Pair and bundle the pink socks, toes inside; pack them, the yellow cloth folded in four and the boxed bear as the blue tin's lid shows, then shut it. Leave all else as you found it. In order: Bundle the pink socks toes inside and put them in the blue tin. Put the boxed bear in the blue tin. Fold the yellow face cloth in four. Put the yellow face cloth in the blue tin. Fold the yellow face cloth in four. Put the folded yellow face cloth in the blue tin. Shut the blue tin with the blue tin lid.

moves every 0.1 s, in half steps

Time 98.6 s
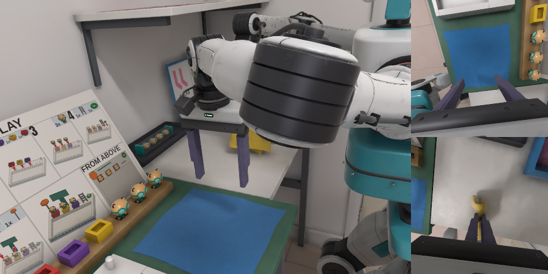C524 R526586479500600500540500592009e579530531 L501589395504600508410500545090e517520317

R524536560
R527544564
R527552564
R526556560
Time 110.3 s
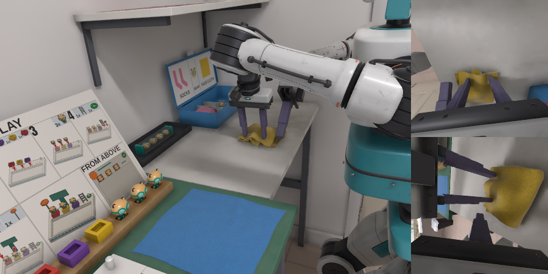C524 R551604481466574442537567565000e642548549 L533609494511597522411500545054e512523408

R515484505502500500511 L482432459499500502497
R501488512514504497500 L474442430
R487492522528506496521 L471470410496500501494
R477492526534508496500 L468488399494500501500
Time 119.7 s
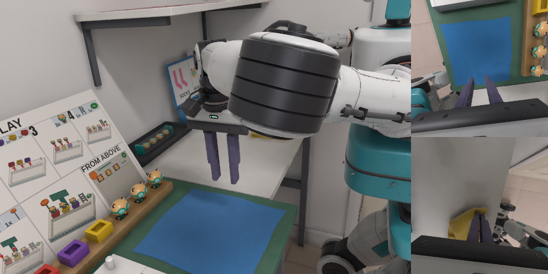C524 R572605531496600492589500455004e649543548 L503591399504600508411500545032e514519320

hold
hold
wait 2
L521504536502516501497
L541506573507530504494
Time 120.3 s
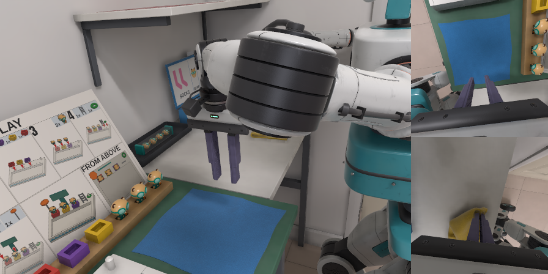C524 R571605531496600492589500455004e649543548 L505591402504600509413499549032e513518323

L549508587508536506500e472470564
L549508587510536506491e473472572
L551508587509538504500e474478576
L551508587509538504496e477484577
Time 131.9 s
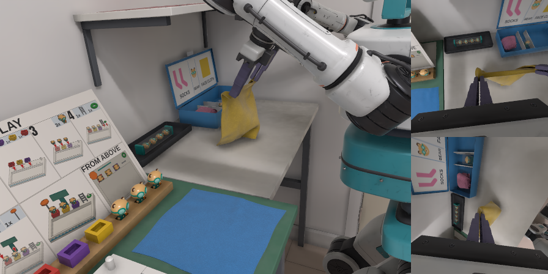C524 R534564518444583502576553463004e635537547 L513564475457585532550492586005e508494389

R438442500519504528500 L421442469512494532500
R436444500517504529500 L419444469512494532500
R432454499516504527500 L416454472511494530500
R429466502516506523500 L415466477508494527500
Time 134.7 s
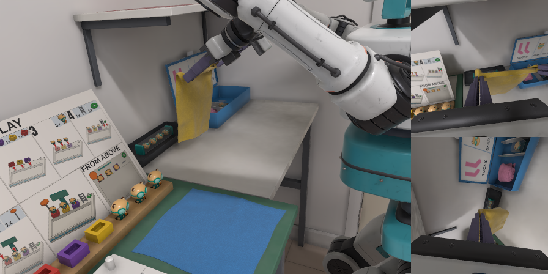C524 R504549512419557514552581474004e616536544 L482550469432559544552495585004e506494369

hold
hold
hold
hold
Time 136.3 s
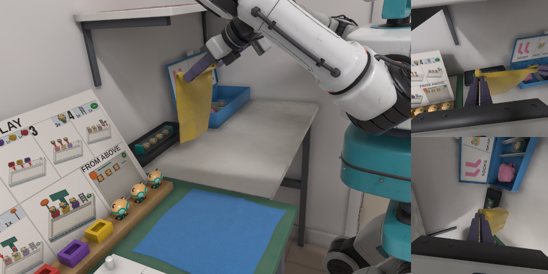C524 R504549512419557514552581474004e616536544 L482550469432559544552495585004e506494369

hold
hold
R507508515503506495500 L495504489498494499500
R530526505497506486500 L518522479491494490500
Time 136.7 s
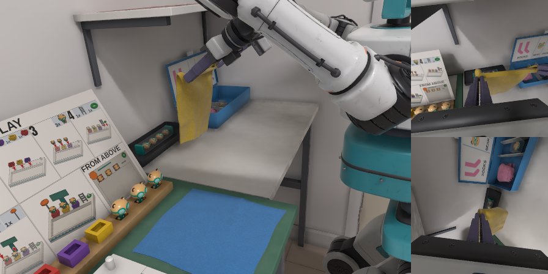C524 R505550512420558514554580473004e616536544 L483550468433560544552495585004e506494369

R554546494492504475500 L540542468487494478500
R563556490491504471500 L549554464484494475500
R561560488491506471500 L547558464484494477500
R559564488492506473500 L545562465485494479500e495504505
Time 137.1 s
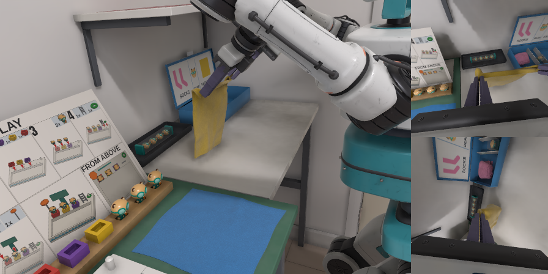C524 R517561506431572508567567467004e618536545 L495561463445574538551494586004e505495369

R559566488492504473500 L545562465487494478500e495506505
R557566489492504473500 L545562465487496478500e494508508
R557566489492504473500 L545564465485496479500
R557566489491504471500 L545564465484494477500
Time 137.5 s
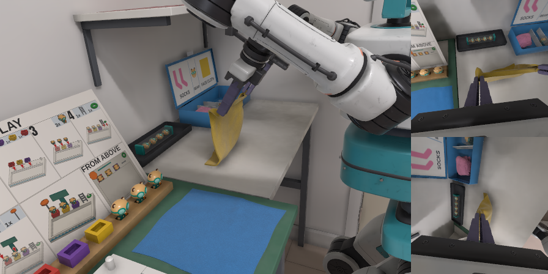C524 R528574501444583501577552462004e621539546 L506574457458585531550493587004e503497370

R557566489491504471500 L546564467484494475500
R557566489491504471500 L546564467482496475500
R557566487491502469500 L546564467482498475500
R558566487491502469500e504508501 L546564467484498477500
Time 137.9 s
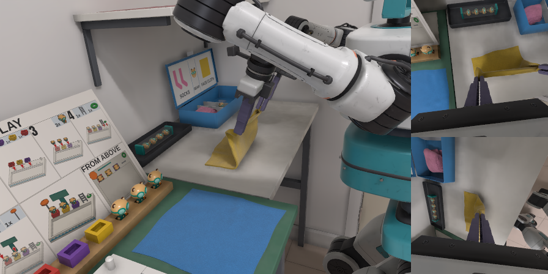C524 R539588496461592493585533458004e622543546 L517588452475594523548492587004e500502373

R558564485491502471500e502510500 L544564467484496477500
R556564485492502473500 L544564467482496477500e488524517
R555564487494502473500 L544562467483498479500e486522518
R553560488494502475500 L542560468485498481500e488522519
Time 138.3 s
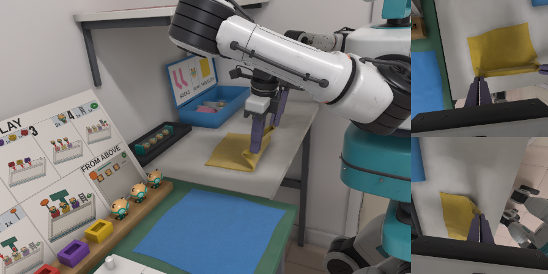C524 R549600490477596486589515456004e623546546 L527600446491599514547491588004e497508376

R551558488495502477500 L540558468486496483500e488530517
R544548494496502481500 L533548474489496486500e489528515
R536540498498500484500 L526540478490498490500e491522514
R531534499499500488500 L518532479490498492500e495516513
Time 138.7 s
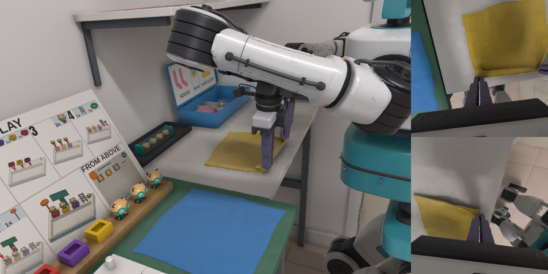C524 R556609487487597481590504456004e624550546 L534610443501600509545491589004e494514378

R527528500500502490510 L512526481493498496510
R523518503502502491508 L504518481493498497507
R522512505503500493519 L497510480494498499518
R520512508 L493506479
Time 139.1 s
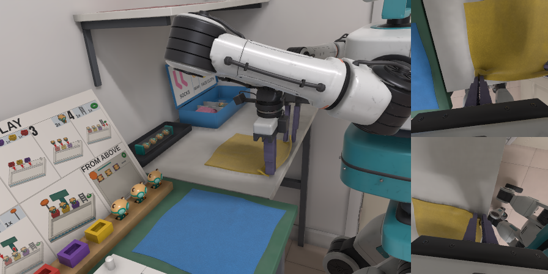C524 R560612487490598481590501455014e626551546 L535612439504600507545492589009e494516378

R514504499501500498520 L497502486498500500531
R512502497 L498502490498500500500
R510494498 L496496493498496500500
R499460502501500498500 L495466497498484500500
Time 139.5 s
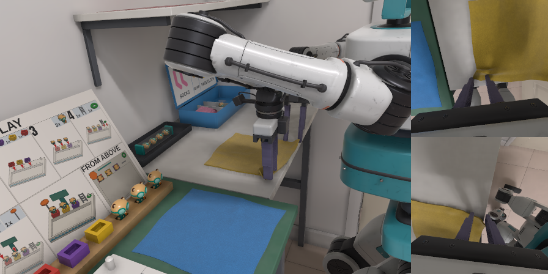C524 R562611487491598481589500455034e627551546 L535611437503600506542493590034e493516376

R482430510503500497497 L494438501500470498500
R450444522507500496500 L489448507499464496500
R423476532509500496500 L486474511499462496500e507482494
R416494536509500496500 L482490512498462499500
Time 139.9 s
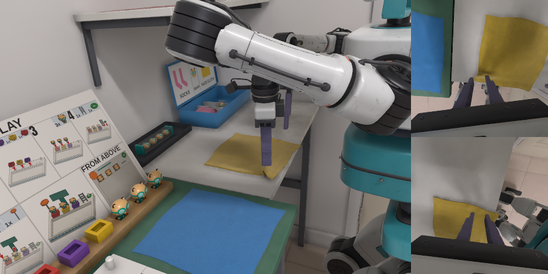C524 R550601492494599486589500455031e617546545 L532602439503600506516493598034e495511372

R426498534507500496500 L480494513498462499500
R439500528506500499500 L481498515499464496500
R448500524506500499500 L477500516501464496500
R457500518506500499500 L477500516500464498500
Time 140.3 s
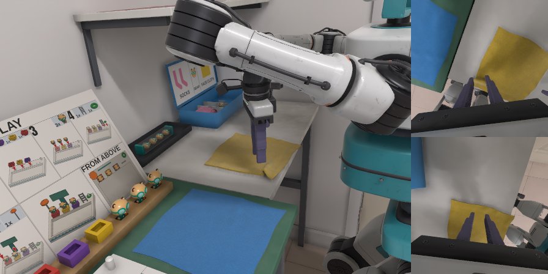C524 R537601498496599491589499455031e606544541 L527601442504600507488494599034e495511372

R464500514 L479500515500464498500
R480500511 L479500515500462498500e503494505
L479498515500462498500e506490507
L477498518500464498500
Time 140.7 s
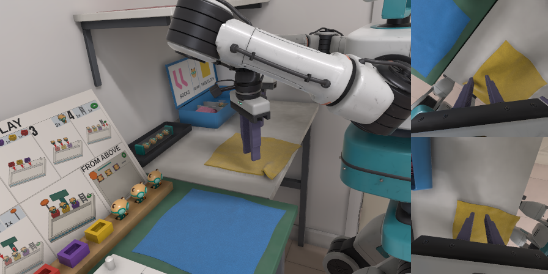C524 R534601499496600492589500455031e602544539 L523601445504600507460495592034e496510374

L477500516500464498500
L479500515500464498500
L479498515500464498500
R500500500 L477498516500462498500
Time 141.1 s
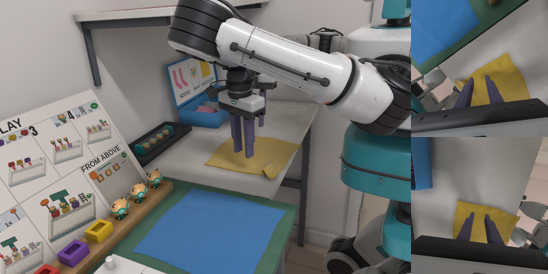C524 R533601499496600492589500455031e602544539 L518601449504600507436497577034e496510375

L477500516499462496500
L479500515499464496500
L479500515500464498497
L477500516500464498500e505492511
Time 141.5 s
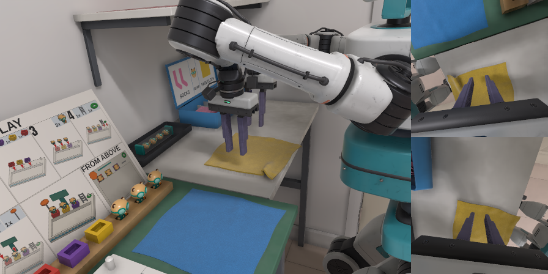C524 R533601499496600492589500455031e602544539 L513601452504600507417499556034e496510377

L479500515500466498500
L488498509500478500500
hold
hold
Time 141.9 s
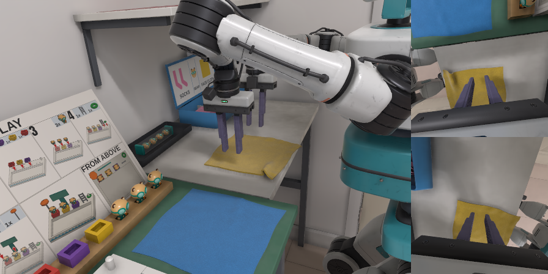C524 R533601499496600492589500455031e602544539 L511601454504600508410500544031e497509379

L500500500
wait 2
R515520493 L515520493
R530540487502502500500 L528540487500502500500
R534544486 L530544487
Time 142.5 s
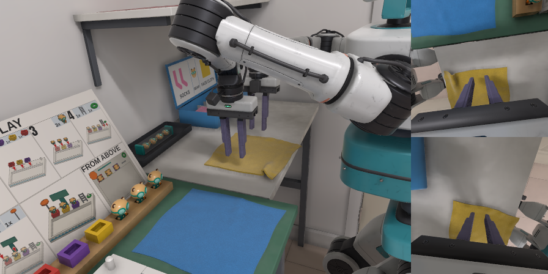C524 R537605498496600492589500455031e604546540 L514605452504600508411500545031e496510379

R526536488 L524536490
R519528492 L517528492
R511524495 L511522495
R505520497 L505520497
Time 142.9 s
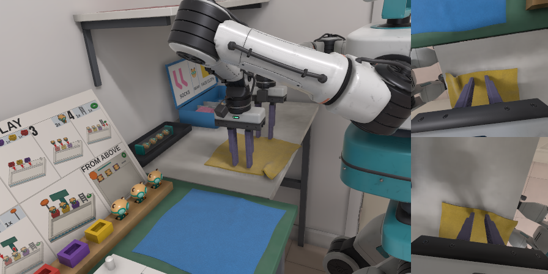C524 R541612496496600493589500455031e607549541 L518612451504600508411500545031e496512381

R502518500 L502518500
R502510500 L502510500
R502506500498500500490 L501506498500502500490
R504506499 L503506497
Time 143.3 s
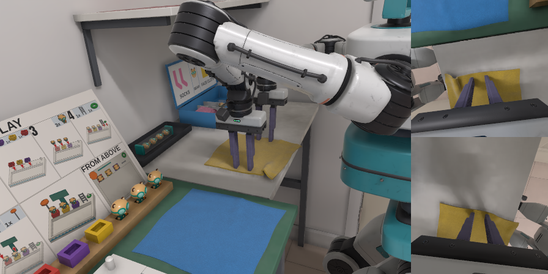C524 R541614496495600492589501454031e608550541 L518614451503600508411499546031e495512381

R503506497500500498490 L503506497500500498490
R503506497 L503506497
R504506499500500500490 L503506497500500498490
R504506499500500500490 L503506497500500500490
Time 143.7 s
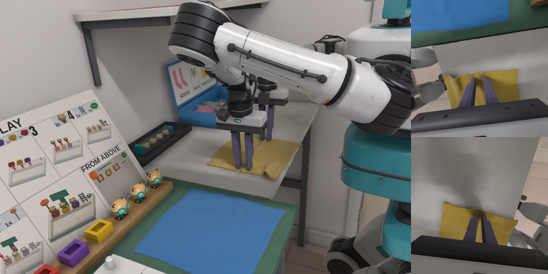C524 R542614496495600493589501454012e608550541 L519614450504600508411500546021e495513381

R504506499500500498494 L503506497498500500490
R504506499500500498494 L501506498498500500494
L501506498500500498495
hold
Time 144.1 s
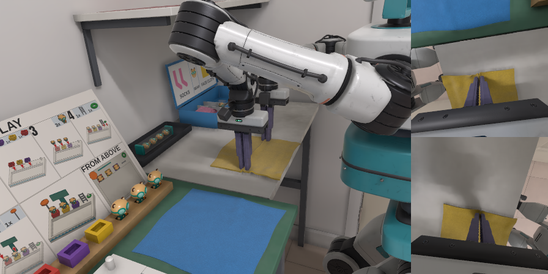C524 R542613495495600493589501454005e608550541 L519613450504600508411500546005e495512381

hold
R500508500500500498490
L498508500498500500490
hold
